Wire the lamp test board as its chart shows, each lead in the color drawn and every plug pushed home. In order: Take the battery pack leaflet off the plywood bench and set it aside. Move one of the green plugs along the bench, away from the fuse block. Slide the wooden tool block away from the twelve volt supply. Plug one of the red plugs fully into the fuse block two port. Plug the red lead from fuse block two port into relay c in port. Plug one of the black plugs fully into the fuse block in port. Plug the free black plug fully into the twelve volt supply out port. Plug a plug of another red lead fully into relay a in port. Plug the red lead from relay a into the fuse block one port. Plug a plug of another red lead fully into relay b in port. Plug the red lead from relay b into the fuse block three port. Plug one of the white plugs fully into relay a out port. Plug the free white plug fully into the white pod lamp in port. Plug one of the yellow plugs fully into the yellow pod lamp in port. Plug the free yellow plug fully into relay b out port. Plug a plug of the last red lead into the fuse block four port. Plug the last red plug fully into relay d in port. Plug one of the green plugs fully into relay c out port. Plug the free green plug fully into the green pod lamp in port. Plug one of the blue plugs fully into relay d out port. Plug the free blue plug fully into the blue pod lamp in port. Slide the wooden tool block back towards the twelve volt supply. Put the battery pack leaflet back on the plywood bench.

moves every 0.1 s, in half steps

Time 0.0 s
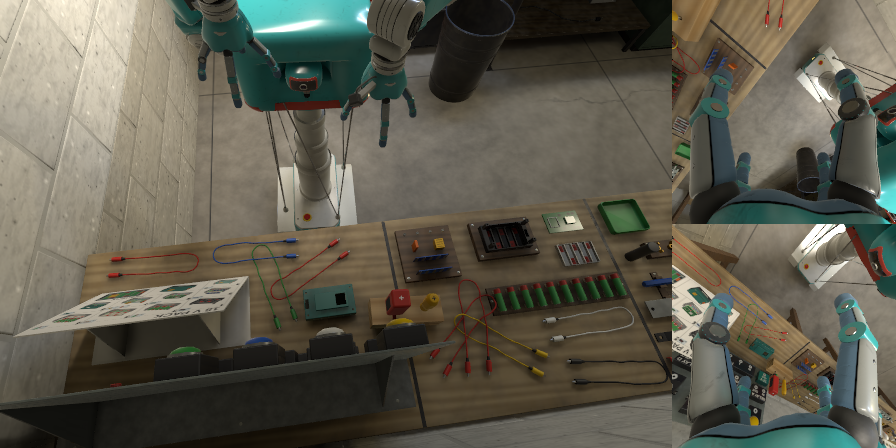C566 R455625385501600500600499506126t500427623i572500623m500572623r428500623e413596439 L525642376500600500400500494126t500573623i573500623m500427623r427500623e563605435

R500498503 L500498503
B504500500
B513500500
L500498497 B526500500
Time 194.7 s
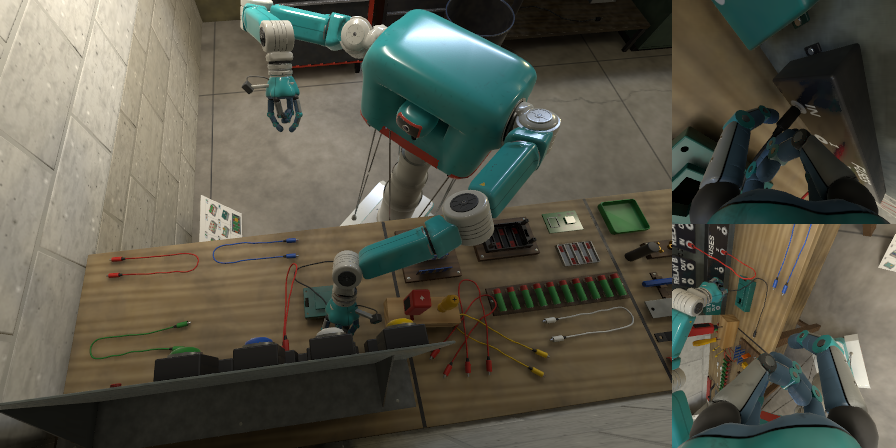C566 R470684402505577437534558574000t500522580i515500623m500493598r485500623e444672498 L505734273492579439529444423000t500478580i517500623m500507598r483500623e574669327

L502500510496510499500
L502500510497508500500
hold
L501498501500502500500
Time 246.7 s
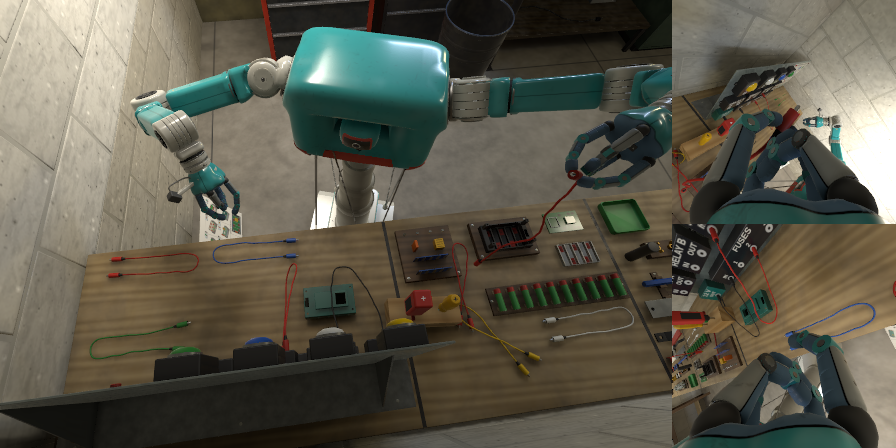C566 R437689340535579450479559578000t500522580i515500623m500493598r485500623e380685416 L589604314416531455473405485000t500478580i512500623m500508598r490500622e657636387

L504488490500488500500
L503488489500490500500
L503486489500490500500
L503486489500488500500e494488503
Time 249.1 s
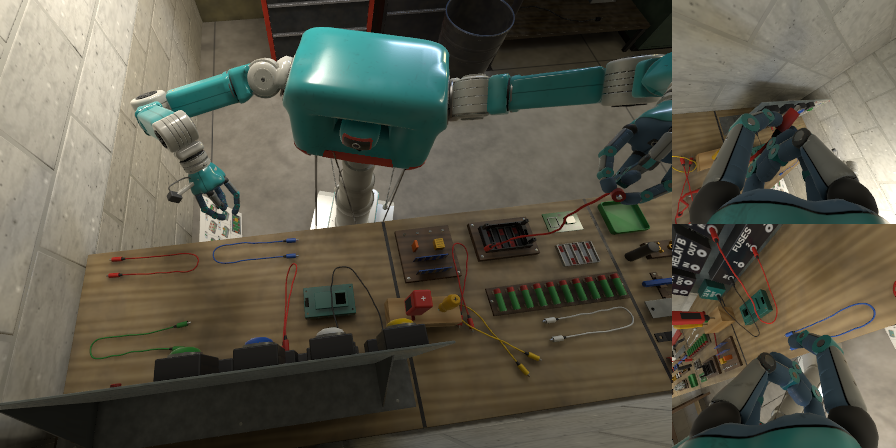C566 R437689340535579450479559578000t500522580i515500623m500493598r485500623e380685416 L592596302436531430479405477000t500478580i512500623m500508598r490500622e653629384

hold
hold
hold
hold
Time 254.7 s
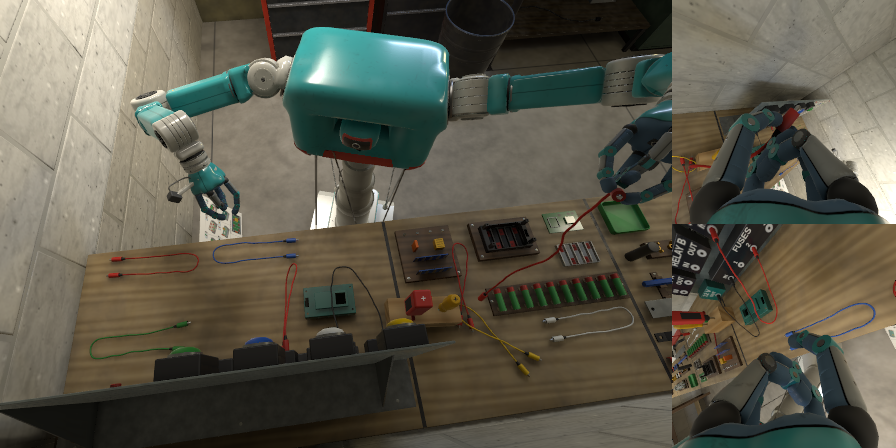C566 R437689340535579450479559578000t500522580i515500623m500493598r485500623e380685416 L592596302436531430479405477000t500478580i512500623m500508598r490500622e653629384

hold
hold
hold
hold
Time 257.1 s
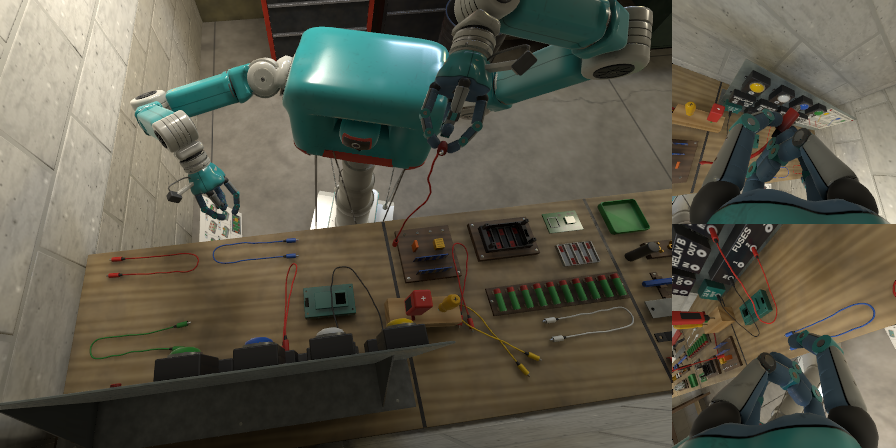C566 R437689340535579450479559578000t500522580i515500623m500493598r485500623e380685416 L540606328473545415487411457000t500478580i512500623m500508598r490500622e623604379

L446536506e453482496
L449538506501496499500
L455540506500496500500
L462544505
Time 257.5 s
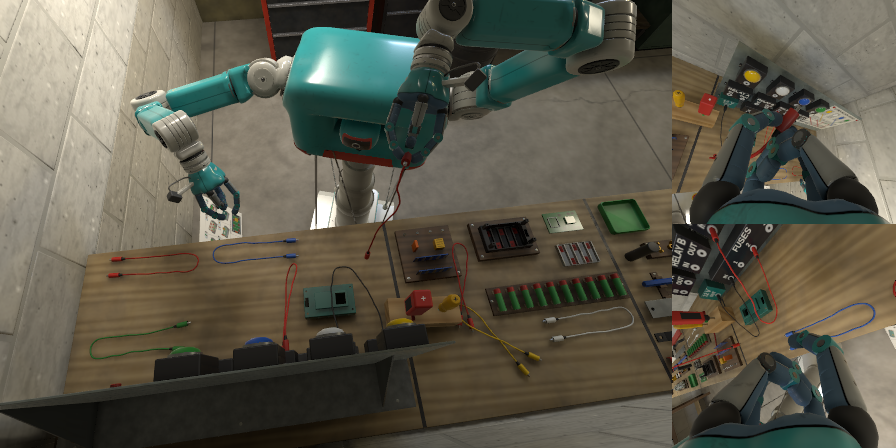C566 R437689340535579450479559578000t500522580i515500623m500493598r485500623e380685416 L530613329476545414487411456000t500478580i512500623m500508598r490500622e613601378

L469548503
L479548504499502501500
L486546503
L493542501497502500500
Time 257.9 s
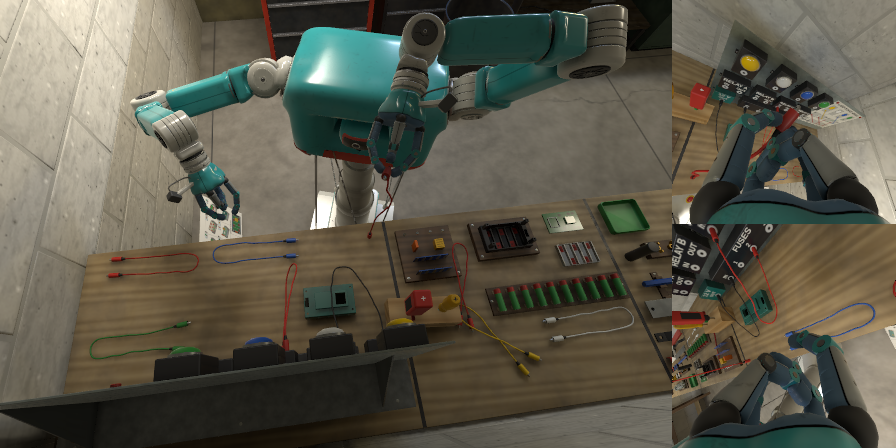C566 R437689340535579450479559578000t500522580i515500623m500493598r485500623e380685416 L524625329475544414488410457000t500478580i512500623m500508598r490500622e609601375

L496534501497504500500
L497528503e500500497
L499526501
L497520503499502501500
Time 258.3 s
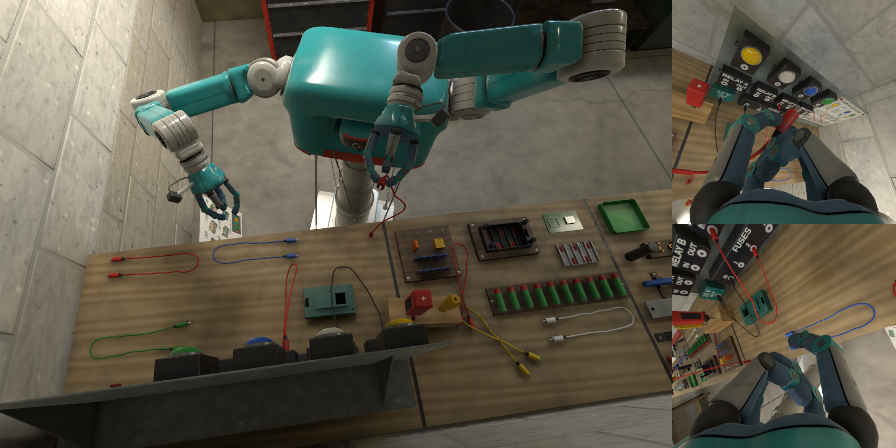C566 R437689340535579450479559578000t500522580i515500623m500492598r485500623e380685416 L523632329474543414488410459000t500478580i512500623m500508598r490500622e609602374

L499518501
L501510501500502500500
L500506503
hold
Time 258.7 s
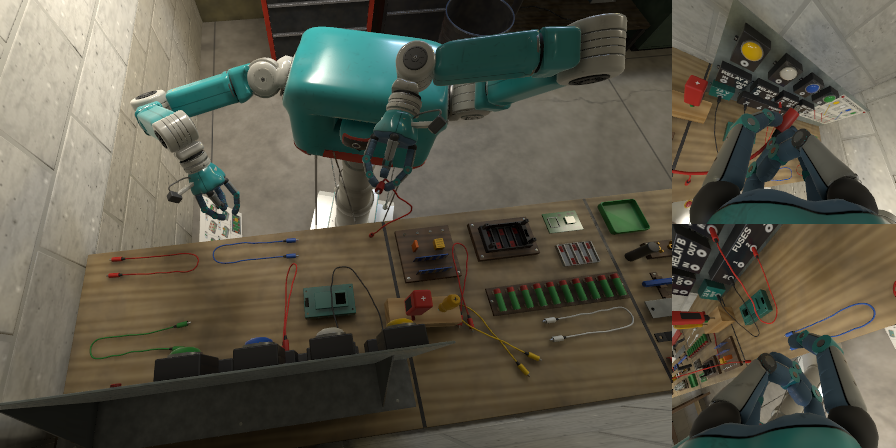C566 R437689340535579450479559578000t500522580i515500623m500493598r485500623e380685416 L523635329472542414487409459000t500478580i512500623m500508598r490500622e609603373

hold
hold
hold
hold
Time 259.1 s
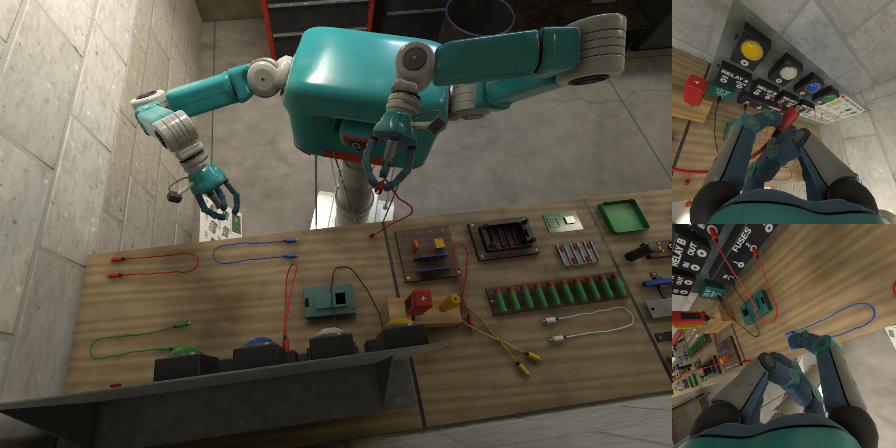C566 R437689340535579450479559578000t500522580i515500623m500493598r485500623e380685416 L523635329472543414487410459000t500478580i512500623m500508598r490500622e609603373

hold
hold
L479502493501498501500
L455506484504496501500
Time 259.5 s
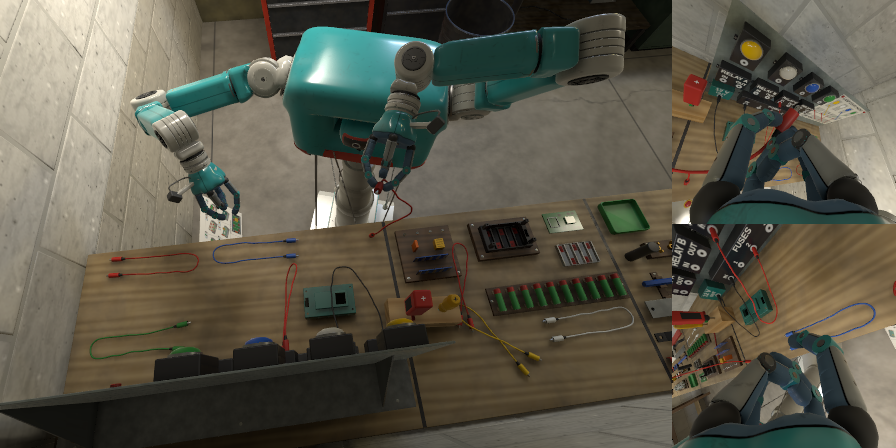C566 R437689341535579450479559578000t500522580i515500623m500493598r485500623e380685416 L521636328473543414488410459000t500478580i512500623m500508598r490500622e607602372

L428512471507494501500
L412514464510492501500e402504480
L406518464510492501500e395510481
L406522464511492503500e397520480
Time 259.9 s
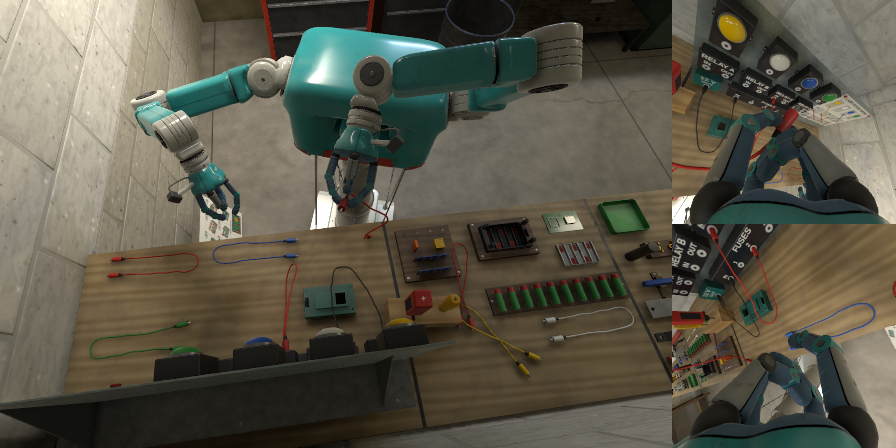C566 R437689340535579450479559578000t500522580i515500623m500493598r485500623e380685416 L504639321477548416491413452000t500478580i512500623m500508598r490500622e587603368

L415536464513490504500
L426552461514488505500
L443570464514488505500
L459584468516488507500
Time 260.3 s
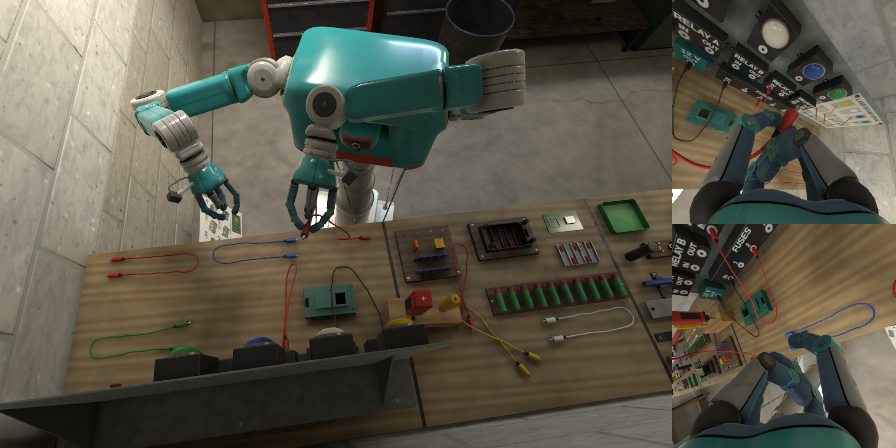C566 R437689340535579450479559578000t500522580i515500623m500492598r485500623e380685416 L487651313482557420498418443000t500478580i512500623m500508598r490500622e568612362

L474592472516488507500
L483596472516488507500
L490596473516488507500
L494596472514488505500
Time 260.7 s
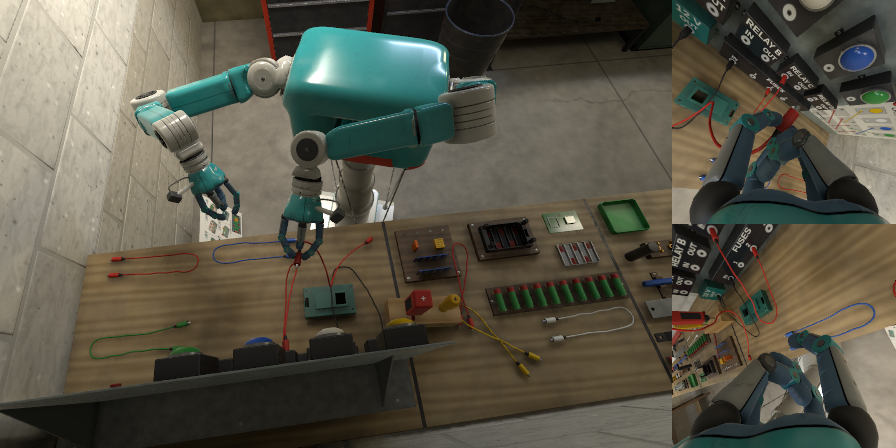C566 R437689340535579450479559578000t500522580i515500623m500493598r485500623e380685416 L483672306487565426508426433000t500478580i512500623m500508598r490500622e560623355

L500596472513490507500e483548475
L504596473511490508500
L508596472510490507500
L507596470511490506500
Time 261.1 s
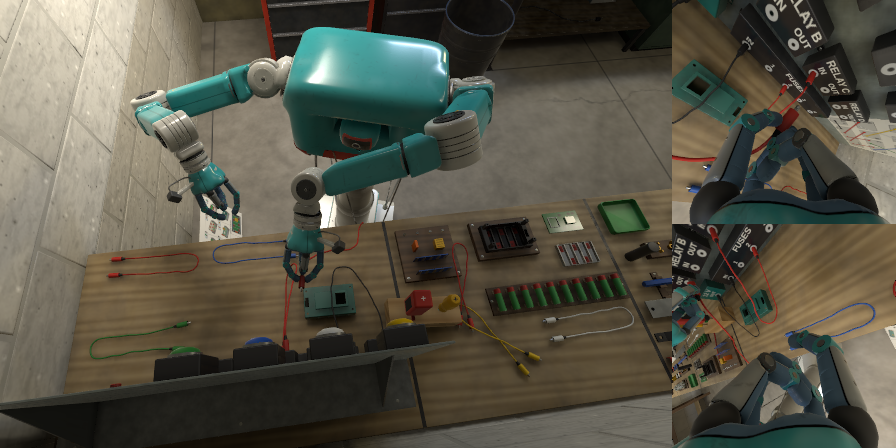C566 R437689340535579450479559578000t500522580i515500623m500493598r485500623e380685416 L483694300489571431517433428000t500478580i512500623m500508598r490500622e557634349

L507596470511490506500
L507596470510492507500
L508594466509494506500
L508592460507494504500
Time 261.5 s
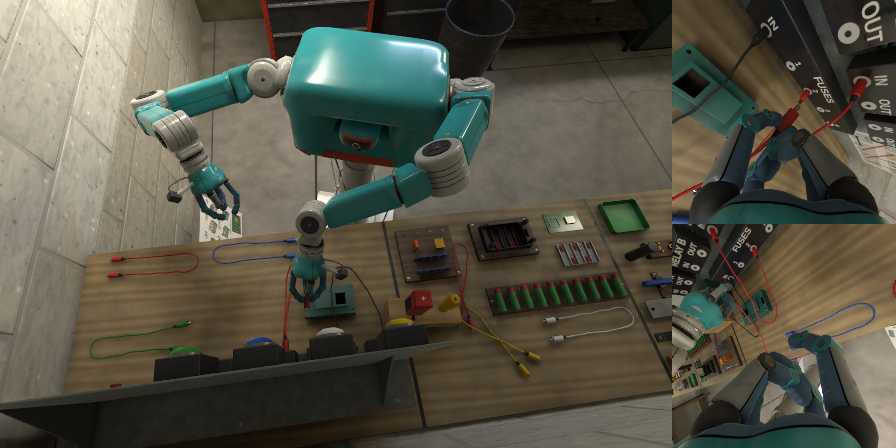C566 R437689340535579450479559578000t500522580i515500623m500493598r485500623e380685416 L485715293490576436524439424000t500478580i512500623m500508598r490500622e555649344

L507582456
L507574456501498501500
L509558450501498501500
L509536448
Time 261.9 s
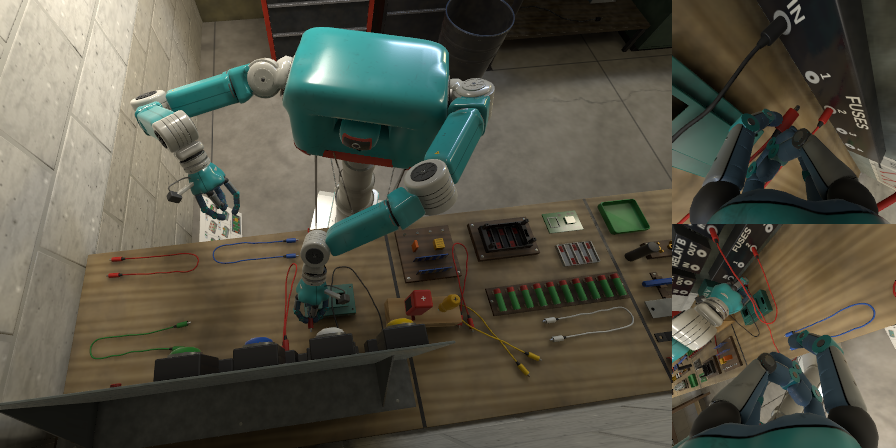C566 R437689340535579450479559578000t500522580i515500623m500493598r485500623e380685416 L486731284491578438527442423000t500478580i512500623m500508598r490500622e553664342

L507516456
L504502470
L501496484
L501496493
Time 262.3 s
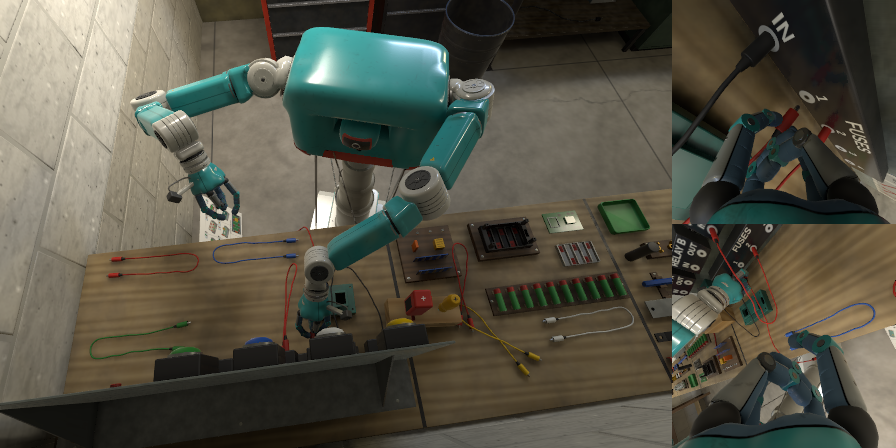C566 R437689340535579450479559578000t500522580i515500623m500492598r485500623e380685416 L487734275491578438527442423000t500478580i512500623m500508598r490500622e552669343

hold
hold
hold
hold
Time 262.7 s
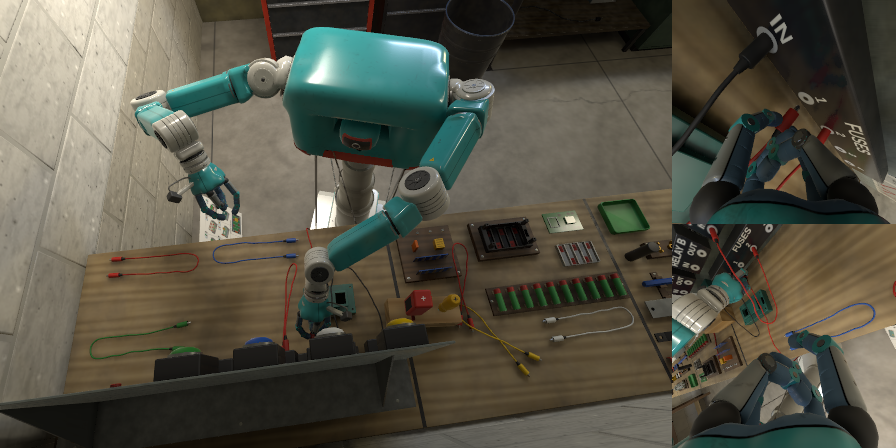C566 R437689340535579450479559578000t500522580i515500623m500493598r485500623e380685416 L487734275490578438527442423000t500478580i512500623m500508598r490500622e552670343

hold
hold
hold
hold
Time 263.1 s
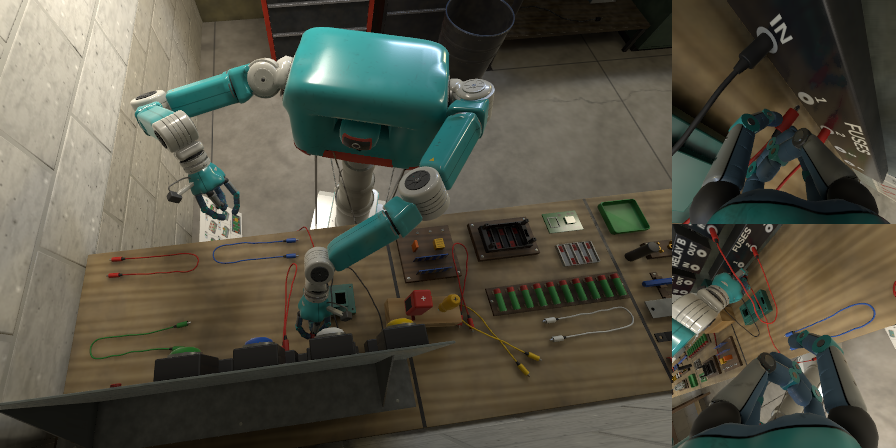C566 R437689340535579450479559578000t500522580i515500623m500493598r485500623e380685416 L487734275491578438527442423000t500478580i512500623m500508598r490500622e552670343

hold
hold
hold
hold
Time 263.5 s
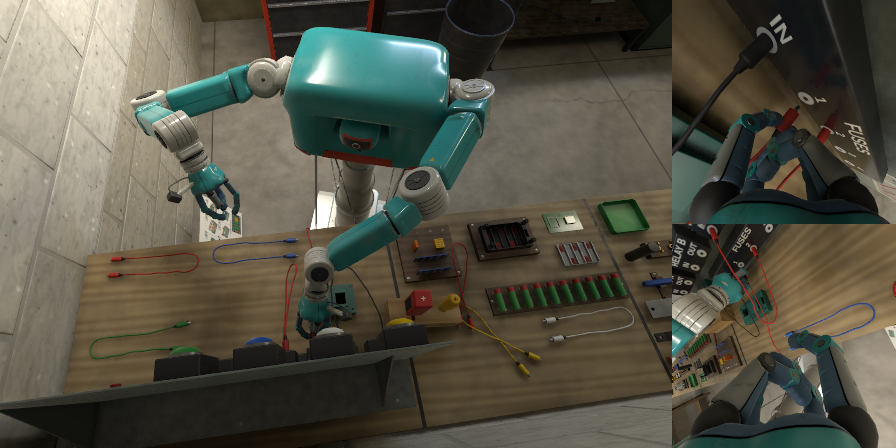C566 R437689340535579450479559578000t500522580i515500623m500493598r485500623e380685416 L487734275491578438527442423000t500478580i512500623m500508598r490500622e552670343

hold
hold
hold
hold
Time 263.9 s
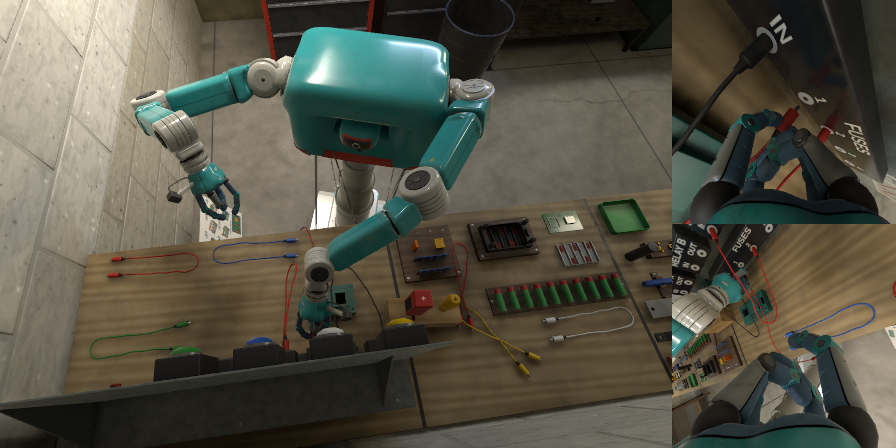C566 R437689340535579450479559578000t500522580i515500623m500493598r485500623e380685416 L487734275491578438527442423000t500478580i512500623m500508598r490500622e552670343

hold
hold
hold
hold
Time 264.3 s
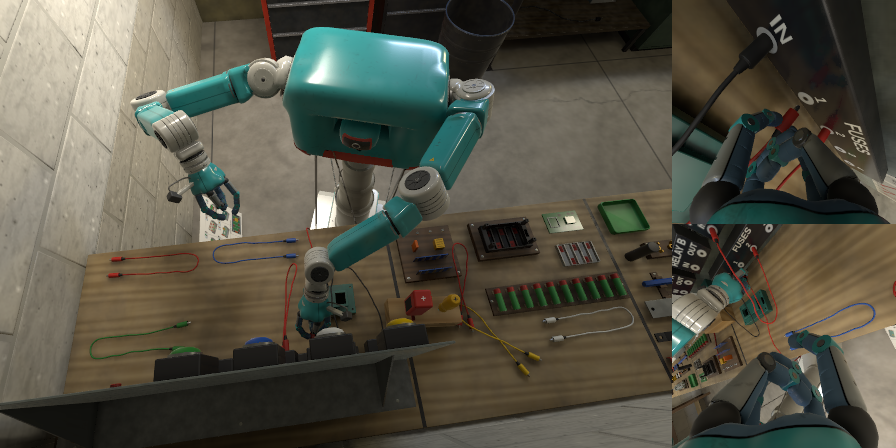C566 R437689340535579450479559578000t500522580i515500623m500492598r485500623e380685416 L487734275491578438527442423000t500478580i512500623m500508598r490500622e552670343

hold
hold
hold
hold
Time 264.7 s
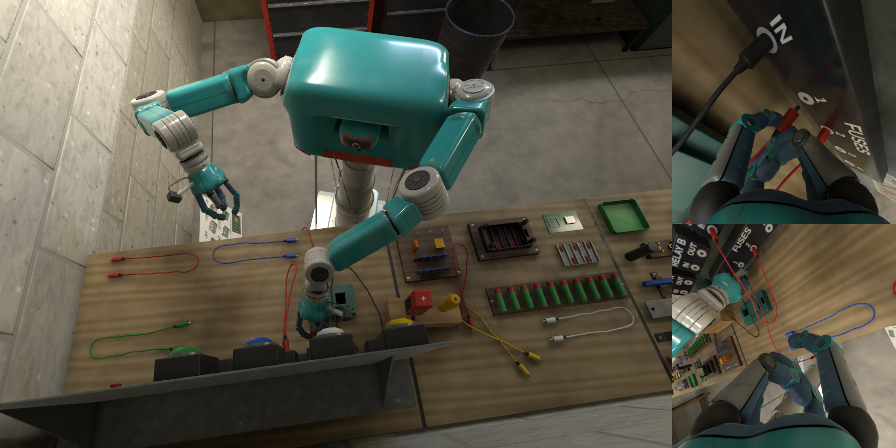C566 R437689340535579450479559578000t500522580i515500623m500493598r485500623e380685416 L487734275491578438527442423000t500478580i512500623m500508598r490500622e552670343

hold
hold
hold
hold
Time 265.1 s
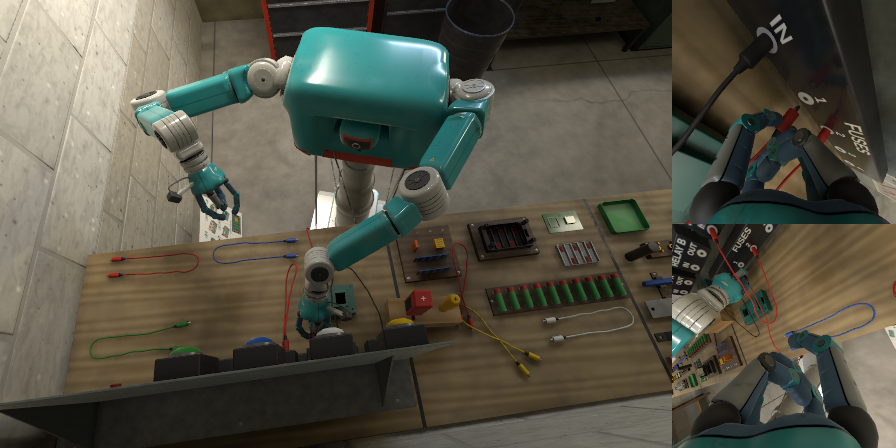C566 R437689340535579450479559578000t500522580i515500623m500493598r485500623e380685416 L487734275491578438527442423000t500478580i512500623m500508598r490500622e552670343

hold
hold
hold
hold
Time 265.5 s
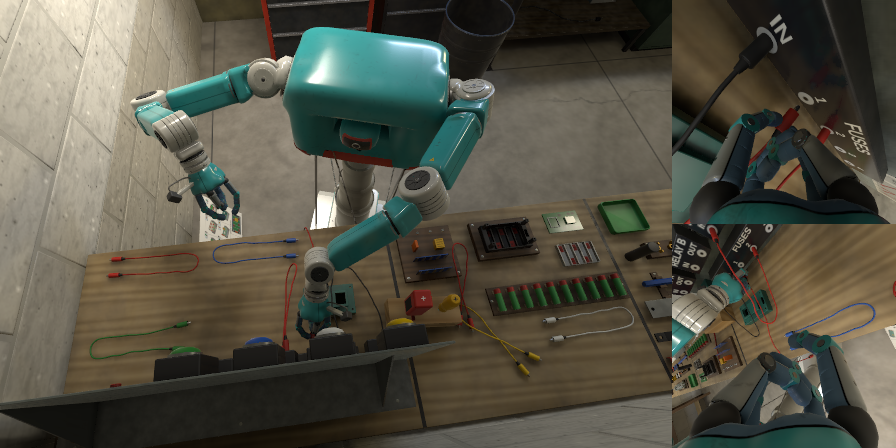C566 R437689340535579450479559578000t500522580i515500623m500493598r485500623e380685416 L487734275491578438527442423000t500478580i512500623m500508598r490500622e552670343

hold
hold
hold
hold
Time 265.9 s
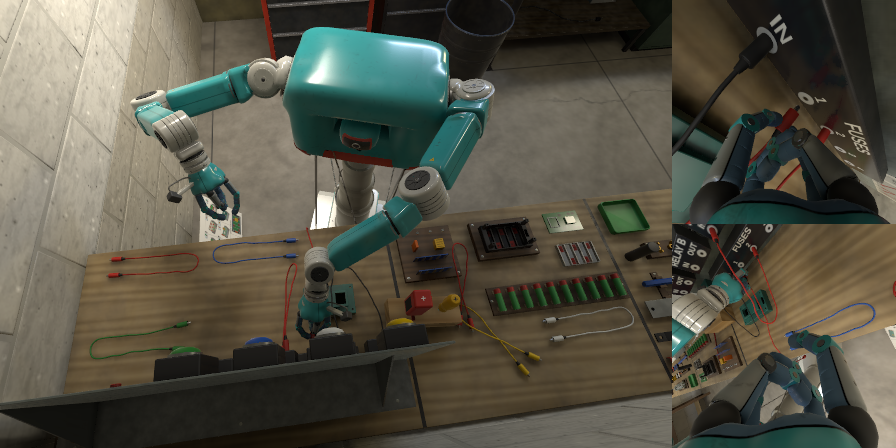C566 R437689340535579450479559578000t500522580i515500623m500493598r485500623e380685416 L487734275491578438527442423000t500478580i512500623m500508598r490500622e552670343

hold
hold
hold
hold
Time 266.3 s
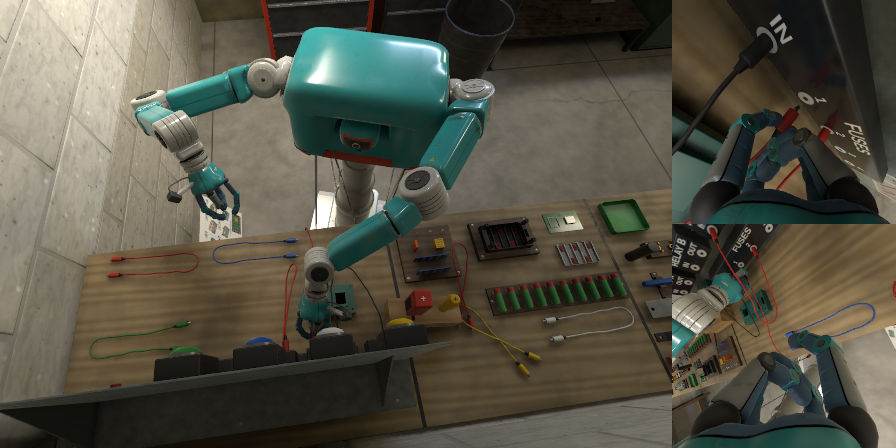C566 R437689340535579450479559578000t500522580i515500623m500492598r485500623e380685416 L487734275491578438527442423000t500478580i512500623m500508598r490500622e552670343

hold
hold
hold
hold
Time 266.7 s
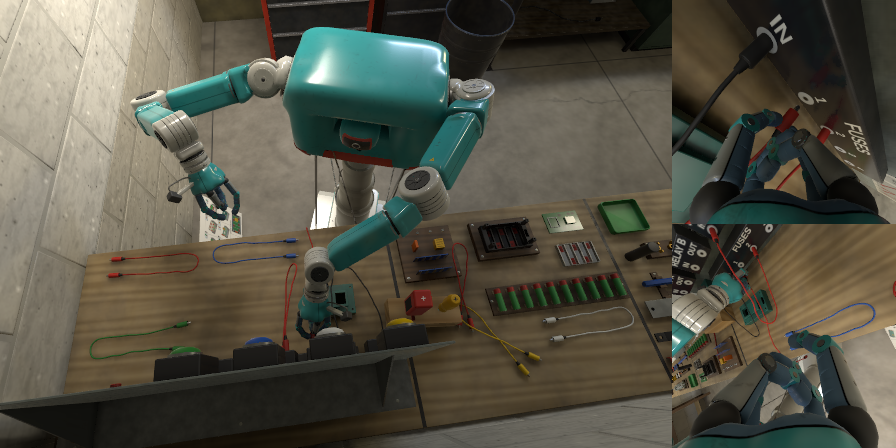C566 R437689340535579450479559578000t500522580i515500623m500493598r485500623e380685416 L487734275491578438527442423000t500478580i512500623m500508598r490500622e552670343

hold
hold
hold
hold
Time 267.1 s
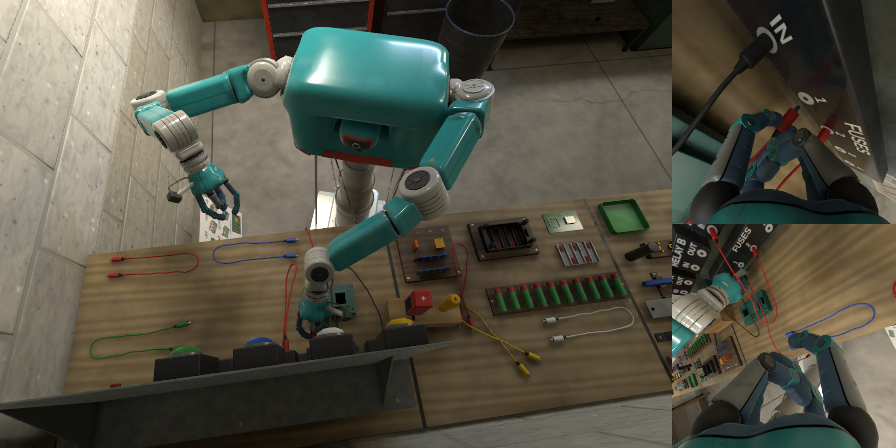C566 R437689340535579450479559578000t500522580i515500623m500493598r485500623e380685416 L487734275491578438527442423000t500478580i512500623m500508598r490500622e552670343

hold
hold
hold
hold
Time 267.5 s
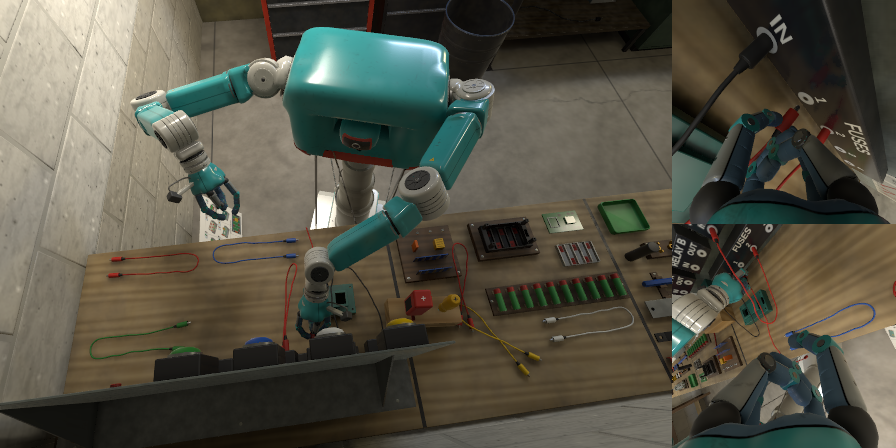C566 R437689340535579450479559578000t500522580i515500623m500493598r485500623e380685416 L487734275491578438527442423000t500478580i512500623m500508598r490500622e552670343

hold
hold
hold
hold
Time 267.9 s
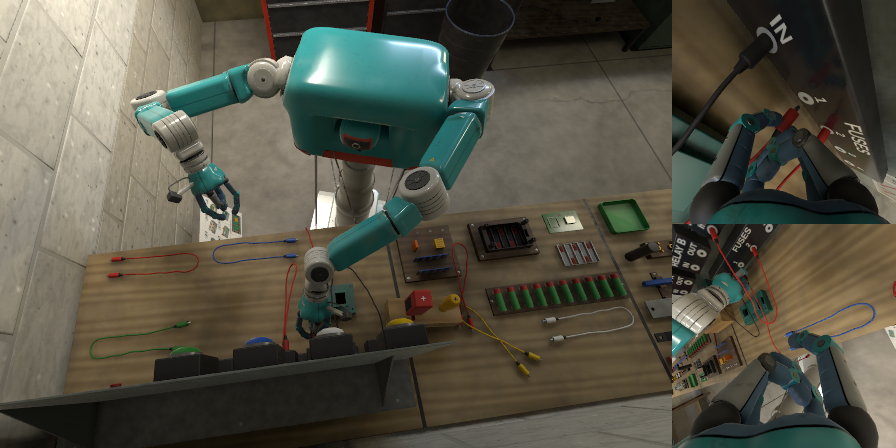C566 R437689340535579450479559578000t500522580i515500623m500493598r485500623e380685416 L487734275491578438527442423000t500478580i512500623m500508598r490500622e552670343

hold
hold
hold
hold
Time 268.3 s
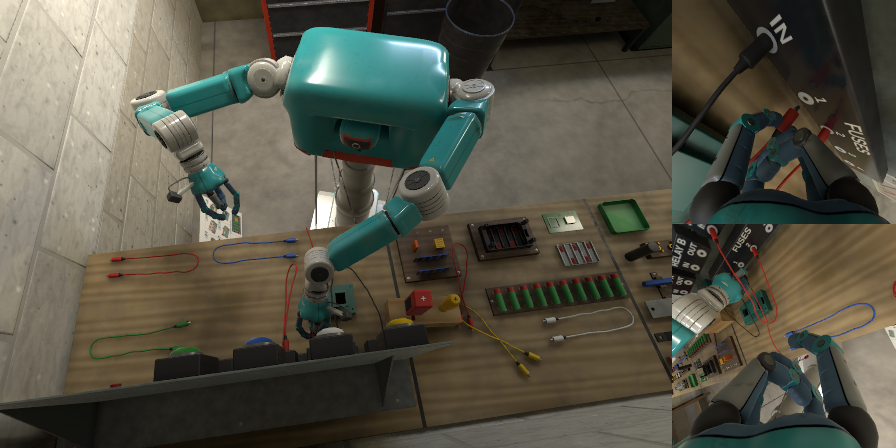C566 R437689340535579450479559578000t500522580i515500623m500492598r485500623e380685416 L487734275491578438527442423000t500478580i512500623m500508598r490500622e552670343

hold
hold
hold
hold
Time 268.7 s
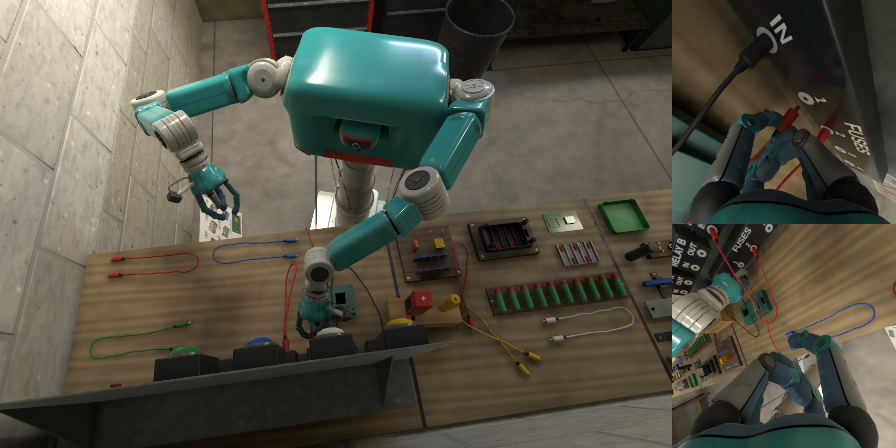C566 R437689340535579450479559578000t500522580i515500623m500493598r485500623e380685416 L487734275491578438527442423000t500478580i512500623m500508598r490500622e552670343

hold
hold
hold
hold
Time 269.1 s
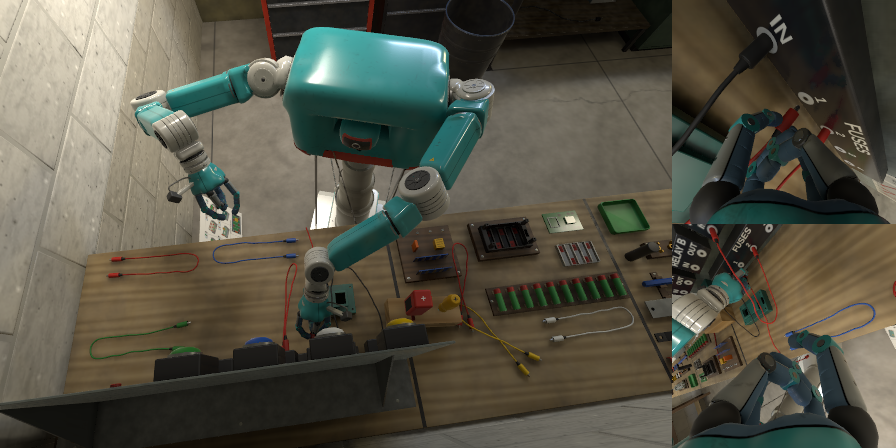C566 R437689340535579450479559578000t500522580i515500623m500493598r485500623e380685416 L487734275491578438527442423000t500478580i512500623m500508598r490500622e552670343

hold
hold
hold
hold
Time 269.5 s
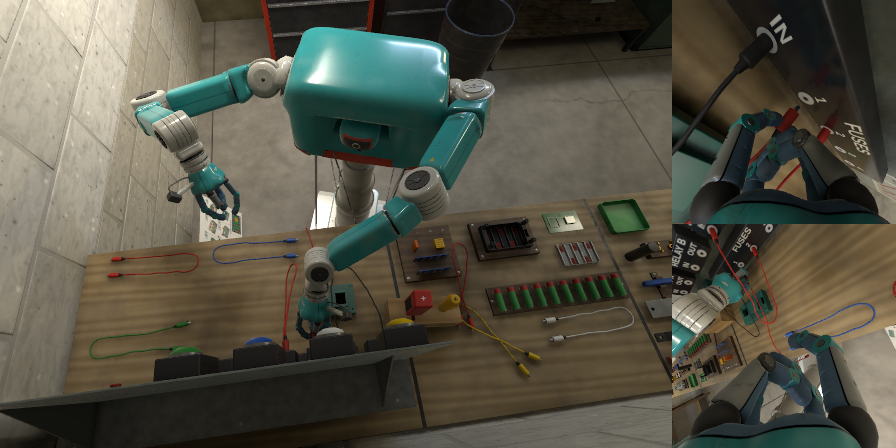C566 R437689340535579450479559578000t500522580i515500623m500493598r485500623e380685416 L487734275491578438527442423000t500478580i512500623m500508598r490500622e552670343

hold
hold
hold
hold
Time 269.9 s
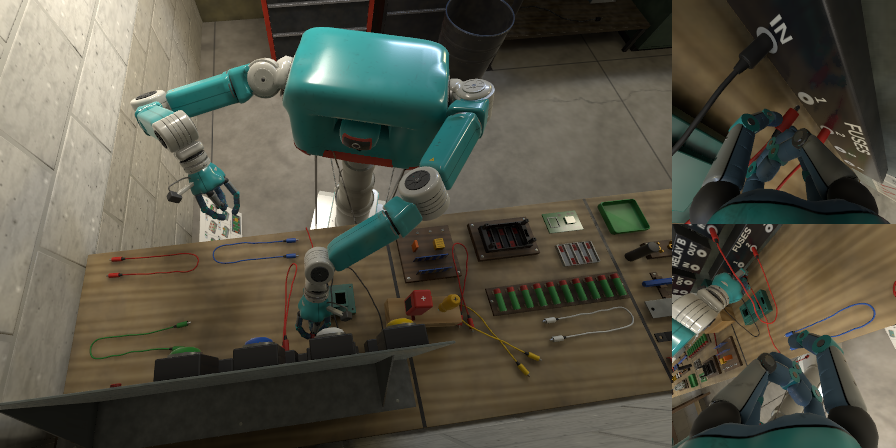C566 R437689340535579450479559578000t500522580i515500623m500493598r485500623e380685416 L487734275491578438527442423000t500478580i512500623m500508598r490500622e552670343

hold
hold
L499480521
L498462542500502497500
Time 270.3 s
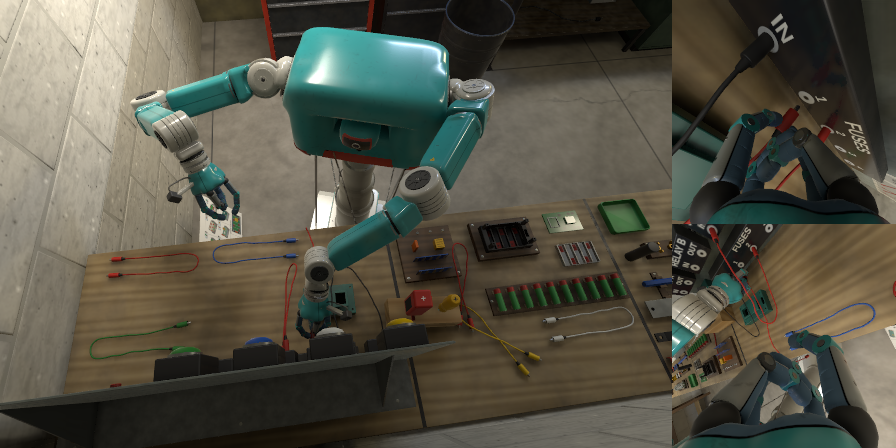C566 R437689340535579450479559578000t500522580i515500623m500492598r485500623e380685416 L487733276491578438527442423000t500478580i512500623m500508598r490500622e552668342

L498442559500504494500
L498430568500506494500e511418506
L499412561496506493500e513412513
L505400549493508490500
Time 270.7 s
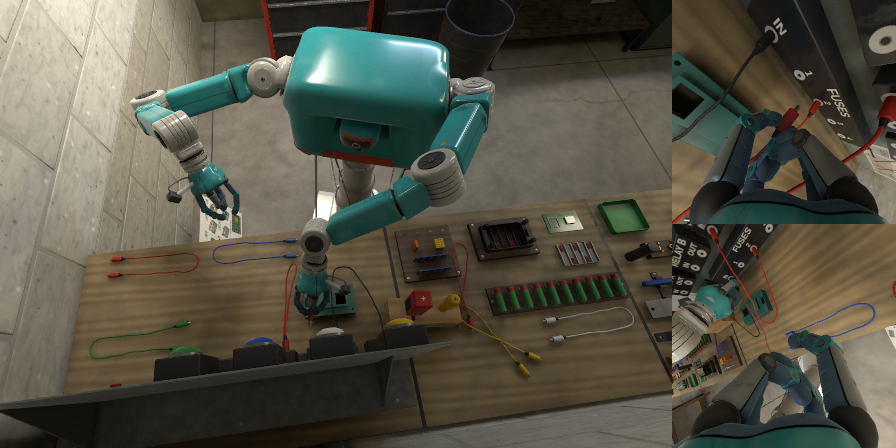C566 R437689340535579450479559578000t500522580i515500623m500493598r485500623e380685416 L487719289491577437522439423000t500478580i512500623m500508598r490500622e555651343

L508394538490508487500
L509390528489508486500
L507390527489508486500
L510390527489510486500
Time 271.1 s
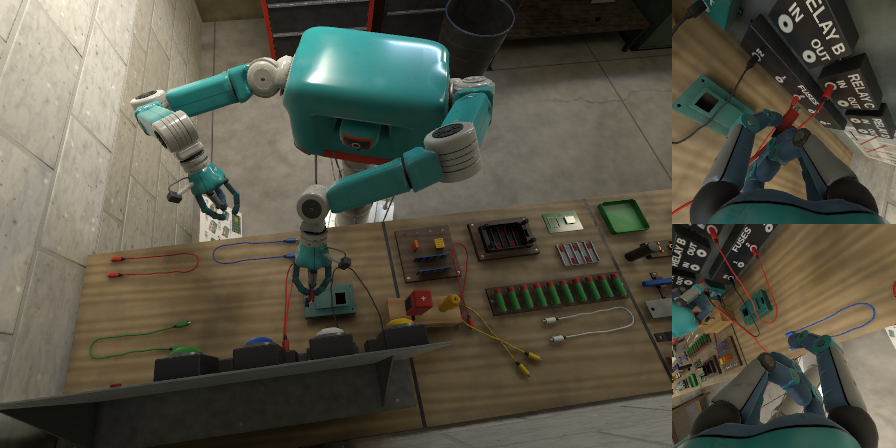C566 R437689340536579450479559578000t500522580i515500623m500493598r485500623e380685416 L488696296495572431511432428000t500478580i512500623m500508598r490500622e559636348

L513388527489510486500
L514392525489508489500
L523392525487510490500e527436535
L531396525487510490500
